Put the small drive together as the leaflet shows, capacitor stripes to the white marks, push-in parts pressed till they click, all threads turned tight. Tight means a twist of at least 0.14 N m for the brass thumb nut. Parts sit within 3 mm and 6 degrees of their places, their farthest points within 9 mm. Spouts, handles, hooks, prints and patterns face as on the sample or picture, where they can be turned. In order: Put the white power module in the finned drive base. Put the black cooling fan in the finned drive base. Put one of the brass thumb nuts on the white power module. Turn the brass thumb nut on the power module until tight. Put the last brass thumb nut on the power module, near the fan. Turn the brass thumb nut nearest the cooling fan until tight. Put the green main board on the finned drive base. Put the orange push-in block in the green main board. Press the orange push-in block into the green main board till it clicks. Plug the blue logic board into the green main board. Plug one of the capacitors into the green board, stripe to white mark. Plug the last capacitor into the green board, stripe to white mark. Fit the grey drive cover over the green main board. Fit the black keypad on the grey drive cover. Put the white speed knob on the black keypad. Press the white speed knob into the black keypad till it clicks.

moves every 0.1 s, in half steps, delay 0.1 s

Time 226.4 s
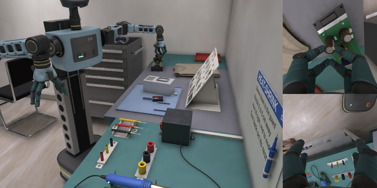C525 R400596455500600500561500580112t519434631i519566631m481566631r481434631e329552482 L540621709510599510422502562016t518515629i519483630m481495630r481504630e459561698

L498520500
L500524500
L500526502
L501526504
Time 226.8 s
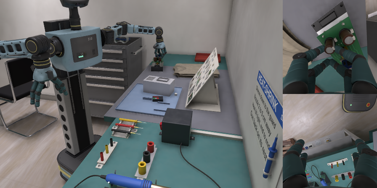C525 R400596455500600500561500580112t519434631i519566631m481566631r481434631e329552482 L540624709511599509423503564015t518515629i519484630m481495630r481504630e458561699

hold
L503524506t500472484i500541471
hold
hold
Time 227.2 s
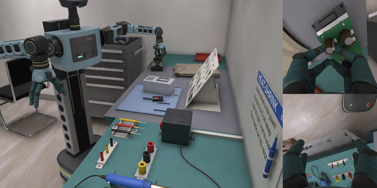C525 R399596454500600500561499580112t519434631i519566631m481566631r481434631e329552482 L540624709511599509423503564015t518515629i519483630m481495630r481504630e459561698

hold
L503512504
L503502504
L505500503
Lt501479490i500534480m500530477r500469477
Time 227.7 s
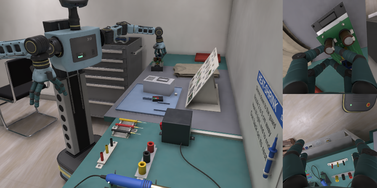C525 R400596455500600500561500580112t519434631i519566631m481566631r481434631e329552482 L540624709511599508423503564015t518515629i519483630m481495630r481504630e458561698

L503500504t500493497i500513495m500512494r500488494
Lt500501500i500499500m500499500r500501500
Lt499502500i500497500m500497500r500503500
Lt499504500i500495500m500495500r500505500
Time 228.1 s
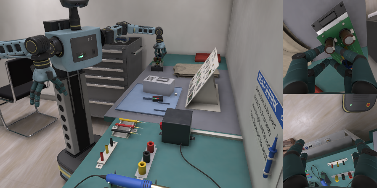C525 R400596455500600500561500580112t519434631i519566631m481566631r481434631e329552482 L540624709511599509423503564020t518518629i519481630m481493630r481507630e458561698

Lt500509501i500491500m500485500r500515500
Lt500510502i500493501m500485501r500515501
Lt501505502i500498501r500512501
L498496498t501499501
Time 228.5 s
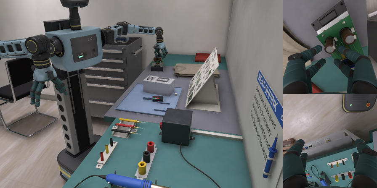C525 R400596455500600500561500580112t519434631i519566631m481566631r481434631e329552482 L540624710511599509423503564037t518527631i519474631m481479631r481521631e458561698

L497480496m500497500r500503500
L496462490498502500500t500498500r500502500
L494446465498512500500
L490440431498522502500t500506500i500495500m500493500r500507500
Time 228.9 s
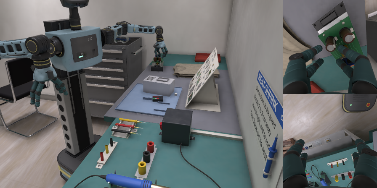C525 R400596455500600500561500580112t519434631i519566631m481566631r481434631e329552482 L540619708511599509424503565032t519524631i519476631m481476631r481524631e458560699

L488446396498532502500t500518500i500483500m500482500r500518500e492500503
L484456373499538504500t500528500i500471500m500471500r500529500
L484468359497542505500t500534500i500464500m500464500r500536500
L483478353497544505500i500472499
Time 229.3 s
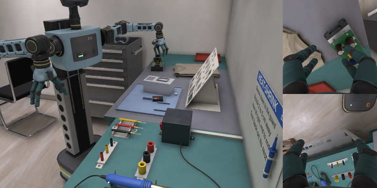C525 R400596455500600500561500580112t519434631i519566631m481566631r481434631e329552482 L539612693511599507435502576074t519546632i519456632m481456632r481544632e456560699

L482484351497546505500t500514499
L480488349497546507500
L482492349497546507500
L482496349497546507500i500499500m500499500e553510481
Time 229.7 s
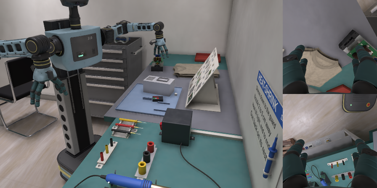C525 R400596455500600500561500580112t519434631i519566631m481566631r481434631e329551482 L536610667509600503458501591112t519566631i519434631m481434631r481566631e461560698

L482498349497546505500
L482500349497546505500
L480502349497546507500
L480504349499546506500
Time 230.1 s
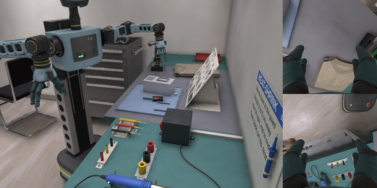C525 R400596455500600500561500580112t519434631i519566631m481566631r481434631e329552482 L533610643507600500481501598112t519566631i519434631m481434631r481566631e471561693

L482506349499546506500
L482508351499546504500
L482512351499546504500
L482514351499546504500
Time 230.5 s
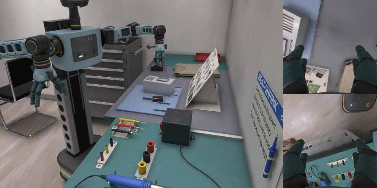C525 R400596455500600500561500580112t519434631i519566631m481566631r481434631e329552482 L530611622504600500503500600112t519566631i519434631m481434631r481566631e482562686

L480518351501546504500
L481522353501546504500
L482528361501542504500e567512395
L484534373501538504500e554514399
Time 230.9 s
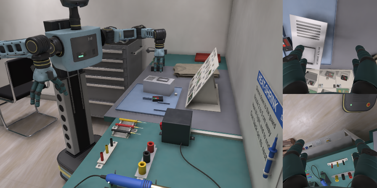C525 R400596455500600500561500580112t519434631i519566631m481566631r481434631e329552482 L527614596501600500531500595112t519566631i519434631m481434631r481566631e498566667

L488538405498528502500
L491538439498520500500
L497530470498510500500
hold
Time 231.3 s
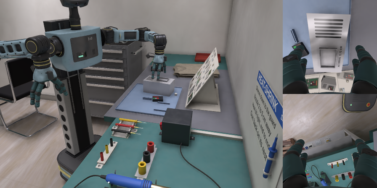C525 R400596454500600500561500580112t519434631i519566631m481566631r481434631e329552482 L526620583500600500543500590112t519566631i519434631m481434631r481566631e502568657

hold
hold
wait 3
L499500504
hold
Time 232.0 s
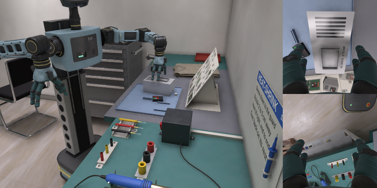C525 R400596455500600500561500580112t519434631i519566631m481566631r481434631e329552482 L526621582500600500544500590112t519566631i519434631m481434631r481566631e503568656

hold
hold
L498498502
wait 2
L498514502
L498528502
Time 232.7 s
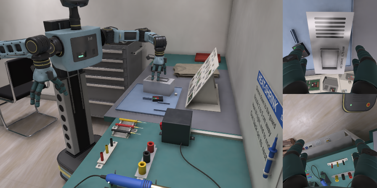C525 R400596455500600500561500580112t519434631i519566631m481566631r481434631e329552482 L526621583500600500544500590112t519566631i519434631m481434631r481566631e503568656

L498538502502500500500
L498536502
L498528502
L498518502
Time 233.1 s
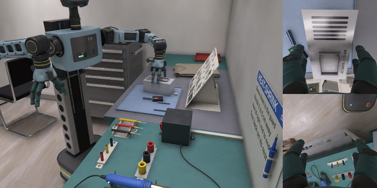C525 R400596455500600500561500580112t519434631i519566631m481566631r481434631e329552482 L526627583500600501544500590112t519566631i519434631m481434631r481566631e503570656

L498510502
hold
hold
Lt500494500i500506500m500506500r500494500
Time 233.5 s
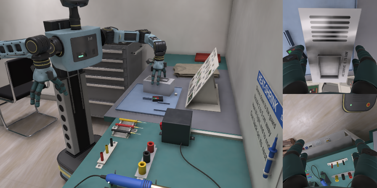C525 R400596455500600500561500580112t519434631i519566631m481566631r481434631e329552482 L525628583500600501544500590112t519566631i519434631m481434631r481566631e503571656

Lt500488500i500512500m500512500r500488500
Lt500489500i500511500m500511500
Lt500493502i500513503m500513503r500487503
Lt500481503i500533503m500533503r500468503
Lt500466502i500553497m500553497r500448497
